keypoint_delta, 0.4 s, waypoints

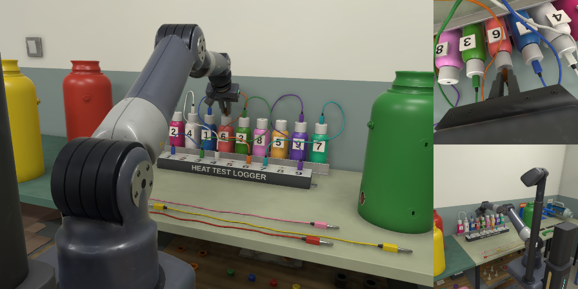R 40 177 1214, 16 74 65, -97 0 25, 12. Base. Camera 375, 1 25 97, 100 -2 0

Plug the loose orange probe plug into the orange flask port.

R501518501487505497510505492 B500499500
